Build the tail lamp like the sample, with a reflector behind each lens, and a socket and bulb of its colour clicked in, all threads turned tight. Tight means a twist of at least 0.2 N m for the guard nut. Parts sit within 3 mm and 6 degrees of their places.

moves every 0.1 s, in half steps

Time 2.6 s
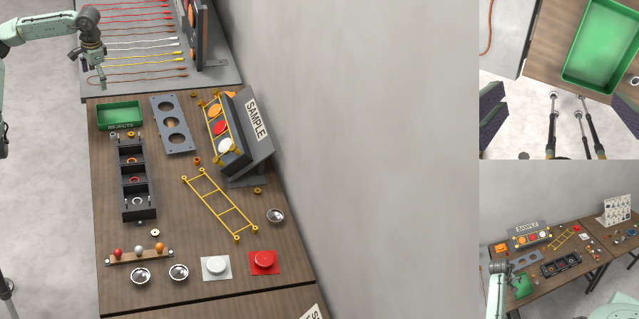C544 R392820671500600500555500417120e306788672

hold
R500496500
R500482500e500482500
R500466500e500464500
R500452500e500452500
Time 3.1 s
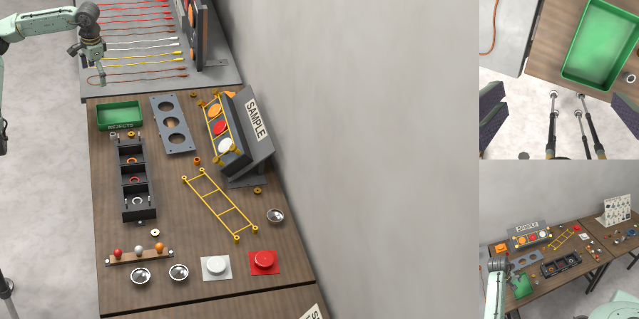C544 R392814671500600500555500417120e306784672

R500446500e502452498
R500448500e502454498
R500456500e500460500
R500462500e500462502
R500460500e500458500
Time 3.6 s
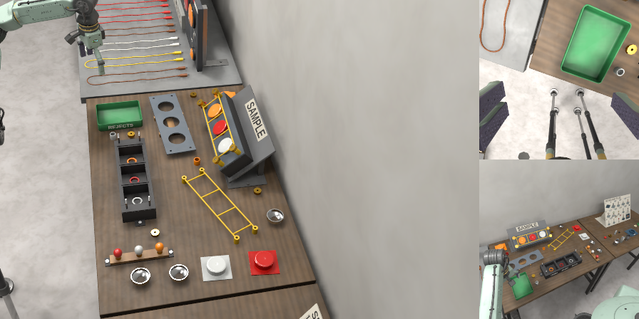C544 R392802671500600500555500417120e306772672

R500460500e500458500
R500470500e498462502
hold
hold
hold
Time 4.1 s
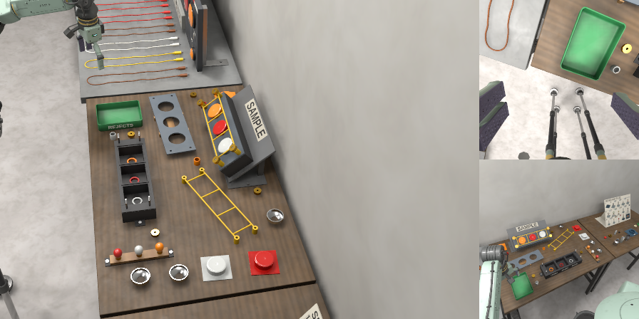C544 R392797671500600500556500417120e306765672

hold
hold
hold
B502496500
B505490500
B509483500
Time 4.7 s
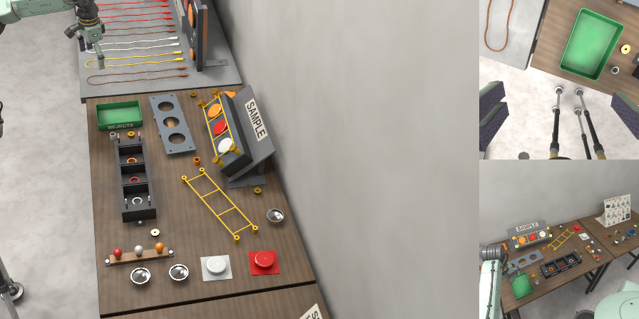C544 R393797670500600500556500417120e308765671

B512476500
B514470500
B516465499
B519462499
B520459500
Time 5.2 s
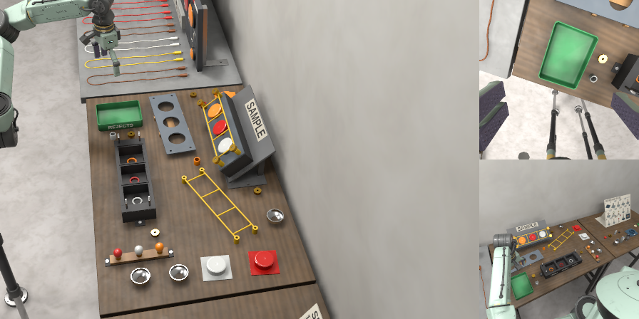C544 R409797661500600500555500417120e323765662

B521458500
B520459500
B519462499
B517465499
B515469500
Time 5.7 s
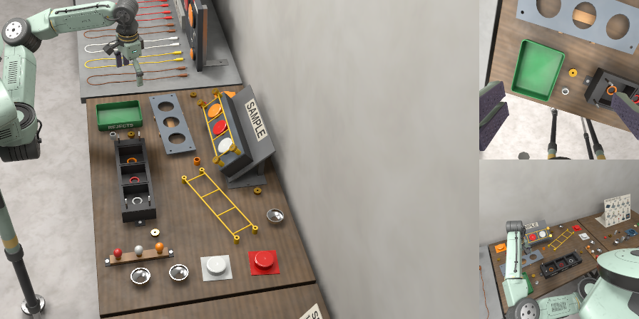C544 R429797649500600500555500417120e343765650

B512474500
B509481500
B506488500
hold
hold
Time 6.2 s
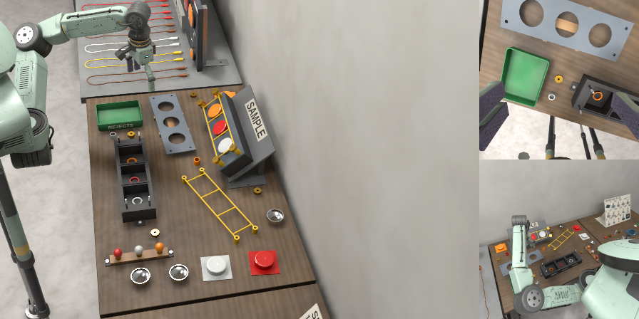C544 R438797644500600501555501417120e352765645

hold
R519514485500504500500
R540528466500510500500
R558542451500522500500
R566548447500532500460e564514509
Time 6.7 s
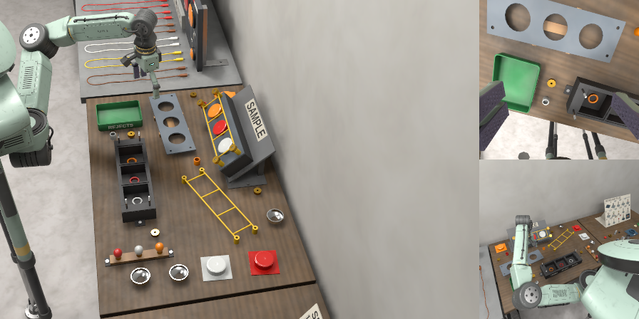C544 R444802638500600500549500413120e358767647

R573552442500538500460e572516507
R573552440500538500460e576522506
R573552441500540498460e578526504
R571550443500538498460e578526498
R571550443500538500460e580528494
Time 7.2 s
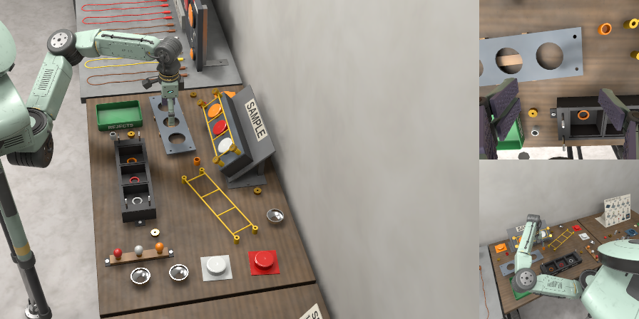C544 R464816623500600500515501401092e379773648

R571552441500538500460e582530490
R571558441498538498460e579532486
R567560445498534498500e573536485
R560564453500522498500e561534485
R548570462500510498500e553532485
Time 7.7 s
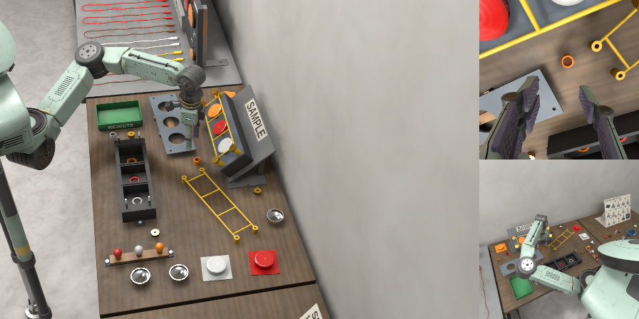C544 R481831608499600500485500401046e400781644

R529566477e530530495
R514556491e512526501
R502530500
R500510500
R500500500
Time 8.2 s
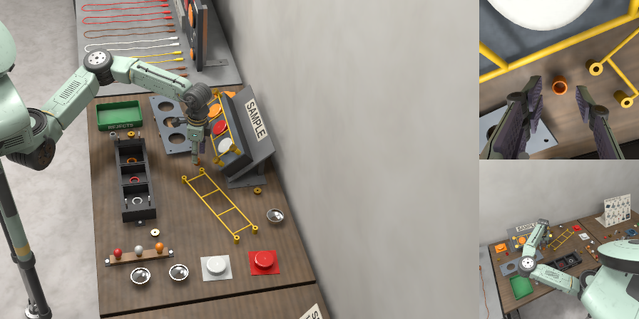C544 R486843605500600500484500401043e404786644

hold
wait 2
R500514500
R500526500
R500528500
R500518500
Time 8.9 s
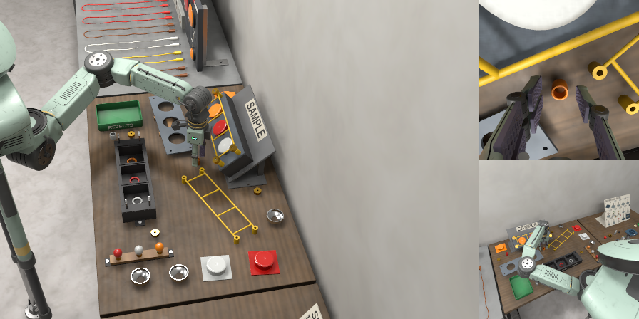C544 R486847605500600500484500401043e404789644

hold
hold
R500500500
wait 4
R502500498
hold
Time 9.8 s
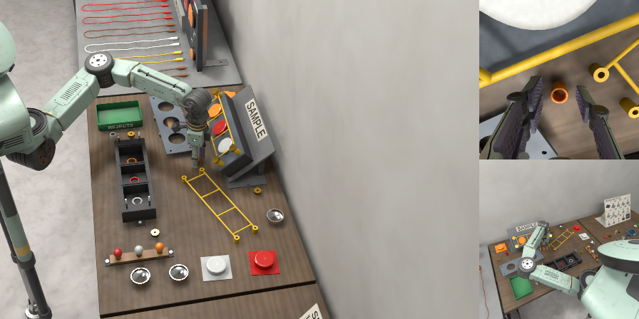C544 R486848605500600500484500401043e404789644

hold
hold
R500500500500500500470
hold
hold
hold
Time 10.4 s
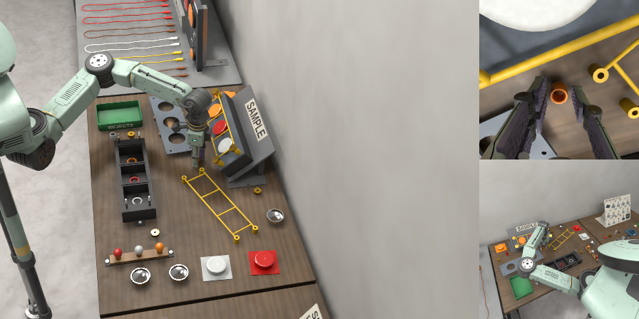C544 R486848605500600500484500401028e404789644

hold
hold
hold
R500500500500500500492
R494486500
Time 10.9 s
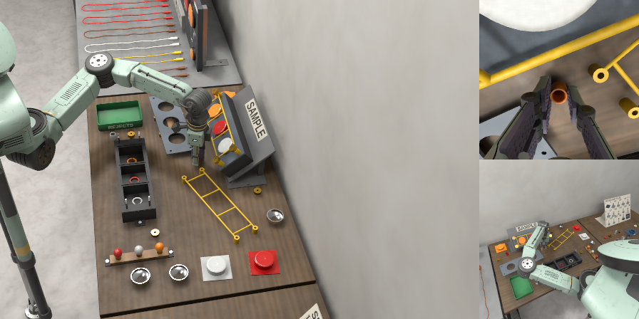C544 R486848605500600500484500401020e404789644

R486464501
R464450498500496500500e470470507
R434450495500488500500e449464514
R412456494500482500500e429466521
R404464495500478502500e421472522
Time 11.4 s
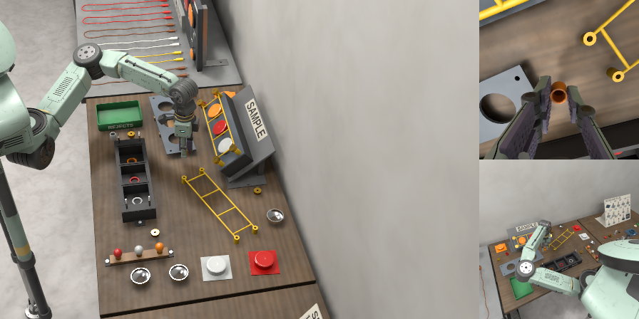C544 R473837604501600500491500400020e393782647

R402470495498476502500e419474518
R396472493498474502500e413476514
R398474493498474502500e412480510
R398478493500476504500e412480506
R400486495500478502500e410488504
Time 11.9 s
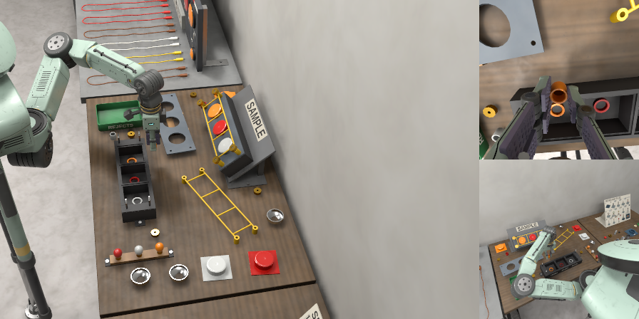C544 R447830602501600500513500401020e370776651

R402500495498482502500e412502504
R422518496498488502500e428510503
R456536496
R482536497
R494520498
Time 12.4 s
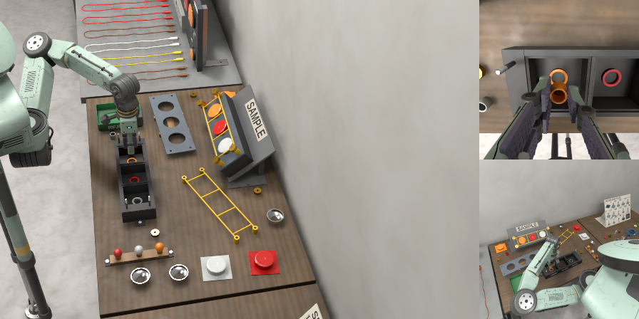C544 R431835601500600500522500402020e356778652

hold
hold
hold
R500522502
R500544502
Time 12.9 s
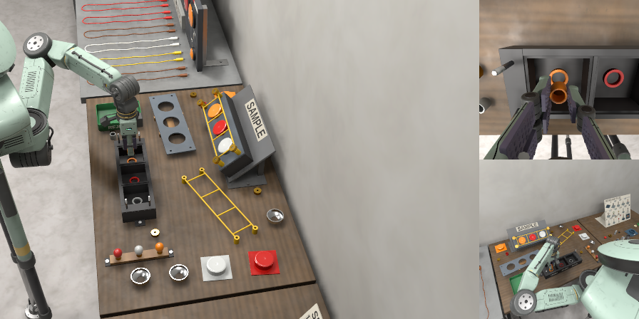C544 R430837601500600500522500403020e356779652

R500550502
R500542500
R500532500
R500522500e502500500
R498526502e500502500
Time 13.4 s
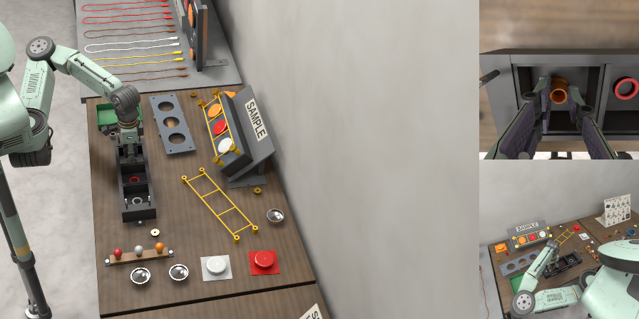C544 R431845601501600500522500403020e356783653

R498530502
R498528502
hold
hold
R500514502
R500506502
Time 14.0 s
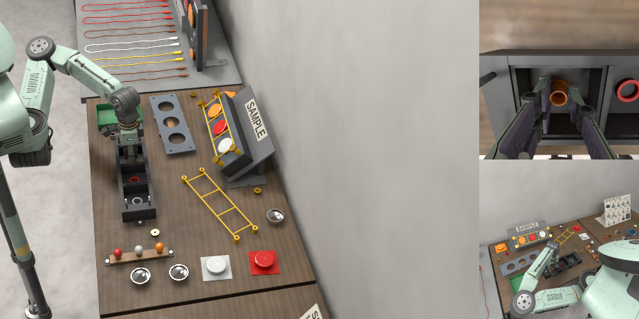C544 R431847601501600500522500402020e356783653

R500502502
R500498502
R500496502
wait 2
R500496502500498500512
hold
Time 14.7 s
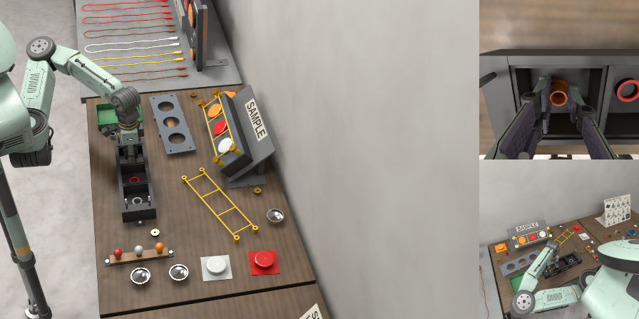C544 R431847601500600500523500403021e356783653

hold
hold
hold
hold
R500484498
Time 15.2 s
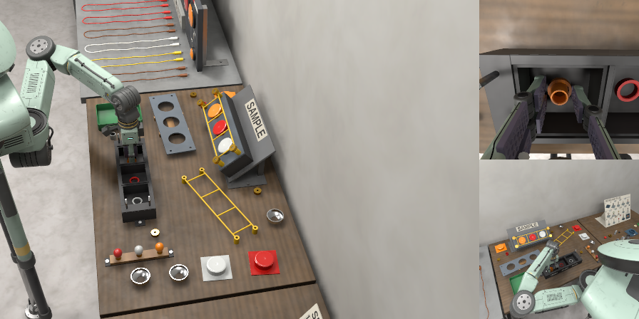C544 R431846602500600500523500403032e356783653

R500454500
R500424504
R500402510e487462487
R503404530500500502510e485466487
R509420560e482480491
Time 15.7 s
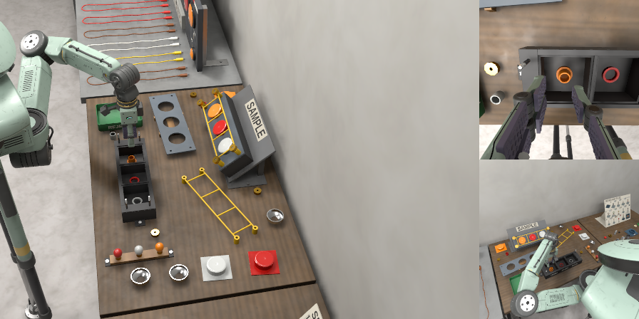C544 R431825606500600500523500403035e354776651

R516448587
R521480603500500500500
R527502613
R531516613e502522508
R537520608
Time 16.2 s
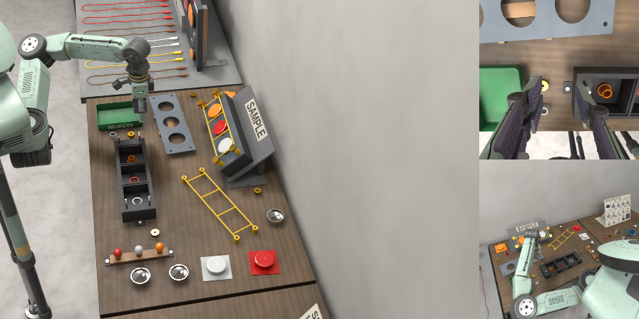C544 R437822633500600499523499403042e351780652

R543520608
R549520606
R555520602e544514506
R563522597e556508503
R568520591e566508501
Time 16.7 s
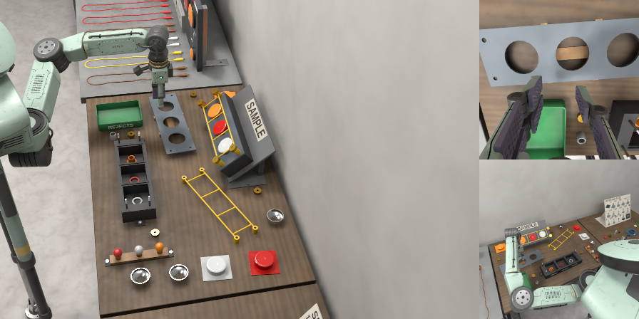C544 R451827659499600499523499403042e362785654

R576520585e578512498
R584520578e592516494
R593522570e603512485
R599524559504502498500e611512477
R601528551e617514467
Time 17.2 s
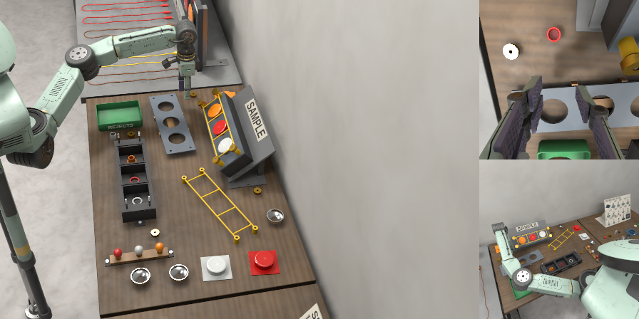C544 R474832678499600499522499403042e387788651

R598536539
R579544528
R547550514
R520542507
R508524502
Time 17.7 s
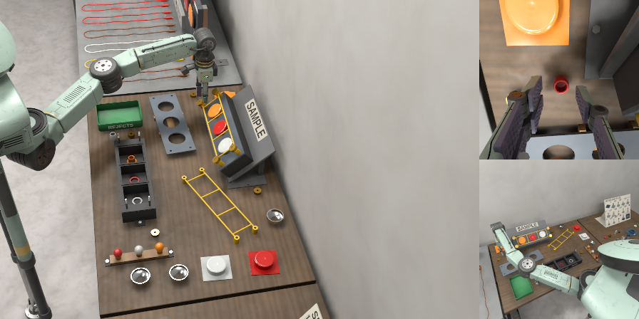C544 R488842683500600499522499403042e407794644

hold
hold
hold
R498514498
R498526496
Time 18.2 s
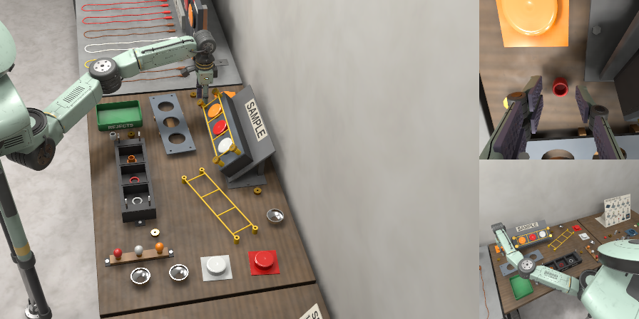C544 R488844682500600500522500403042e407795644

R498528496
R500518498
hold
hold
hold
R500502500500500500470
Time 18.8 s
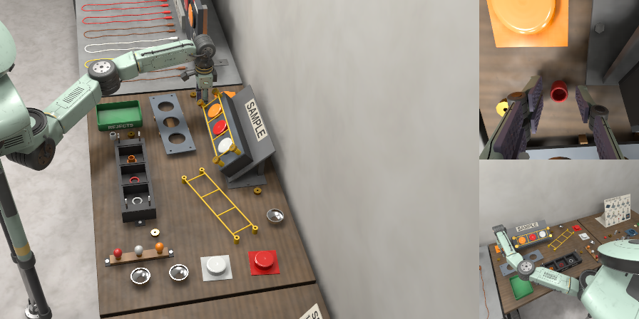C544 R487847682500600500522500403042e405797645

hold
hold
hold
hold
hold
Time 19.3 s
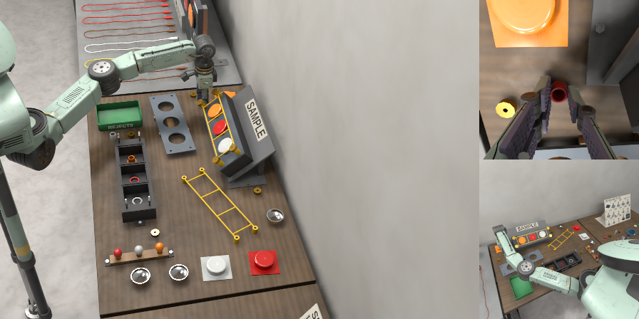C544 R488848682500600500522500403021e405797645

hold
hold
R500482500
R500452500e510470492
R500420500e515454483
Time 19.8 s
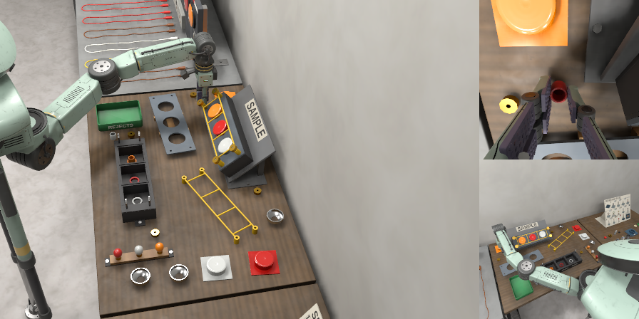C544 R487844682500600500522500403020e406795645

R500398500e523448475
R493392488e513446479
R487394469
R471416445
R458446420
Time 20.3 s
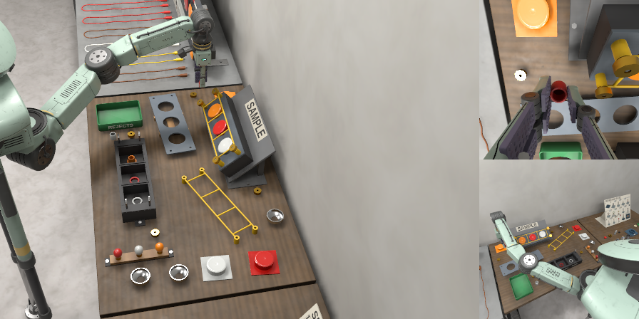C544 R485818676501600501522501403020e404782642

R450480406e416486536
R447502398e419494532
R445512396e429496525
R447518396e441500519
R447518396e449502514
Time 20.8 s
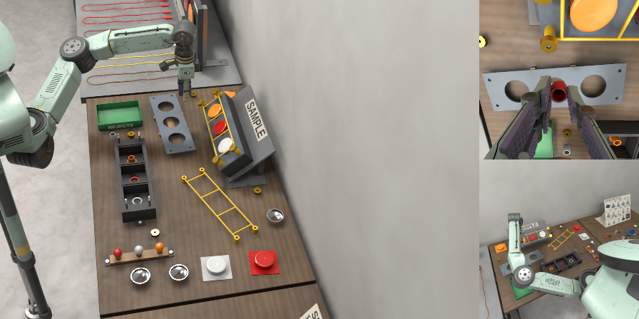C544 R471816650501600502522501403020e384779649

R447518396e456502510
R447516396e464500508
R447518394e470500505
R447518394496500502500e476498503
R449516398e482496501
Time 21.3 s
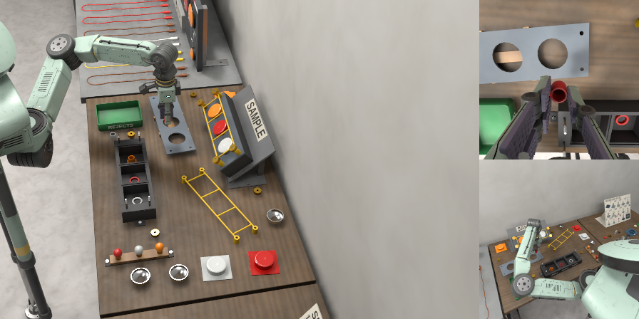C544 R458821623501600501522501403020e374779651

R447516394e488492499
R447516394e494490498
R447516394e502490496
R447518396e508488494
R449522398e516486491
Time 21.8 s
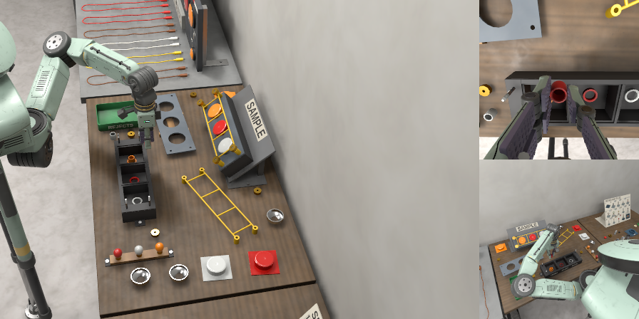C544 R444825596500600501522501403020e373775650

R451528404e532508499
R462536422e542530504
R476546449e534534506
R489540476
R496522490
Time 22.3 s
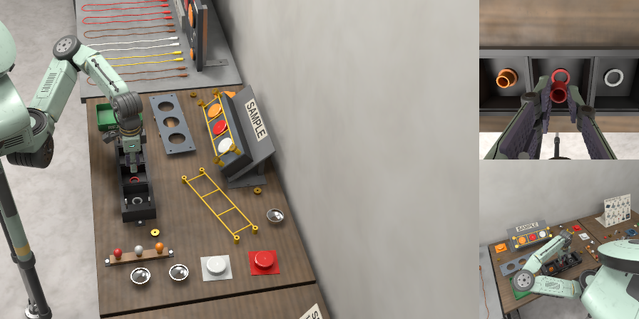C544 R436834579500600500522500402020e380779650

hold
hold
hold
R498522500
R498544498
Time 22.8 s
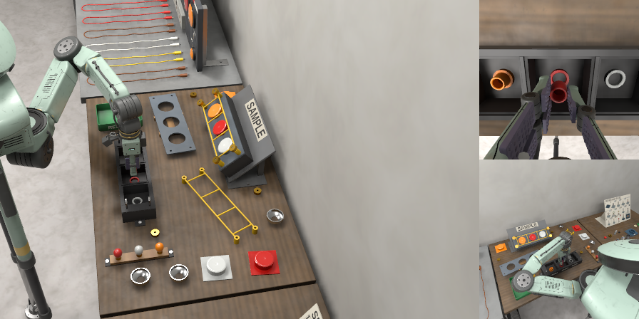C544 R436838579500600500522500403020e380780651

R498550498
R500542498
R500530500
R500524500
R500524500500498500500
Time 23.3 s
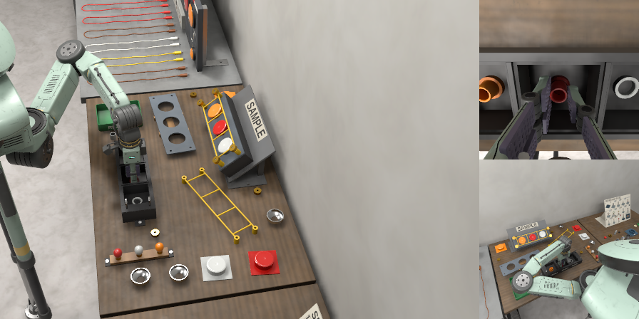C544 R436845579501600500522500403020e382784652

R500528500
R500528500500500502500
hold
hold
hold
R498512500
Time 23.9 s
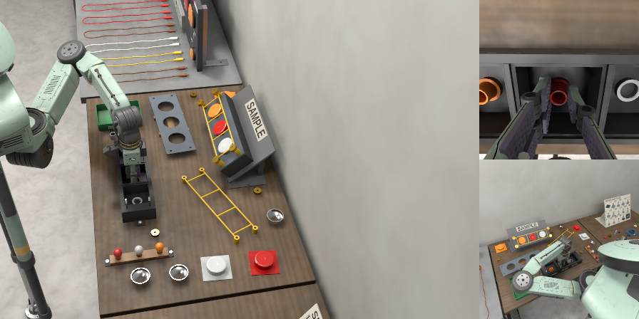C544 R436846579501600500523500403020e382785652

R498506500
R498500500e498494498
R498496500
hold
hold
R500496500500500502510
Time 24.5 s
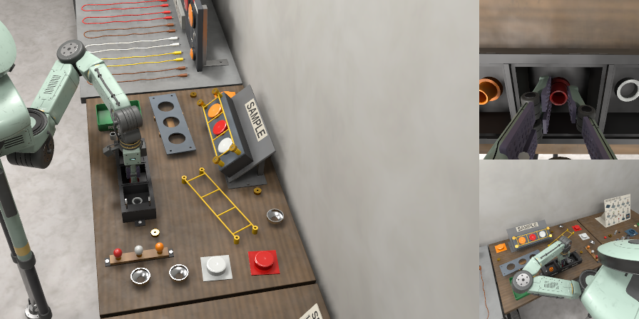C544 R436846579501600500523500403020e382784651

R498496500500500502508
hold
hold
R502498500
R502484500
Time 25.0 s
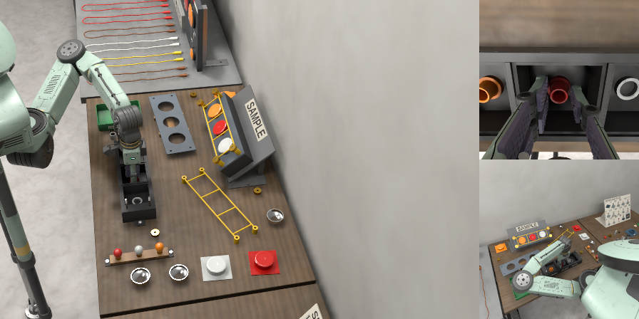C544 R436846579500600500523500403028e382784651

R502470502
R502476502
hold
hold
R500502500500500500480
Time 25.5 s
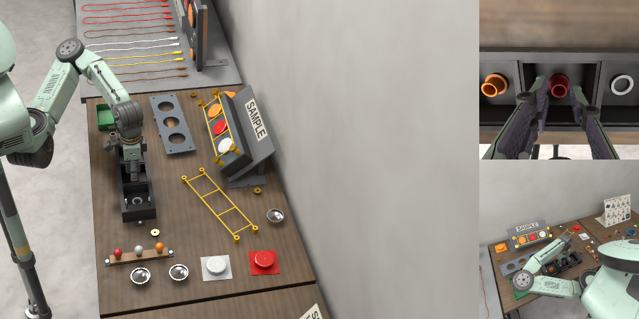C544 R436842579500600500523500403028e381782651

hold
R500500500
hold
hold
hold
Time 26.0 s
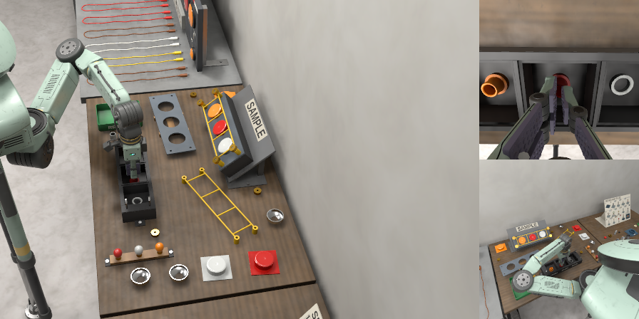C544 R436842579500600500523500403006e381782651

R500502500
R500510500
R500520500
R500528500
R498538500
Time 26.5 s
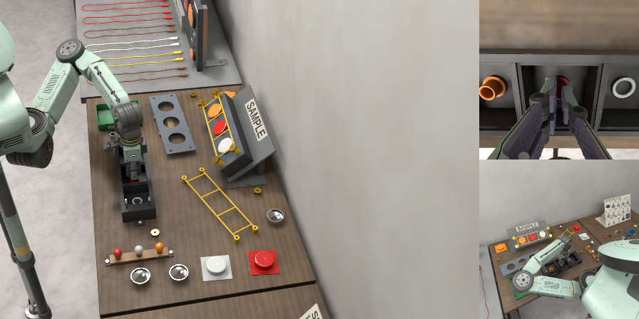C544 R436843579501600500523500403006e382783651

R498536500
hold
hold
R496508500
R496482502e492488498
R493452514e476480499
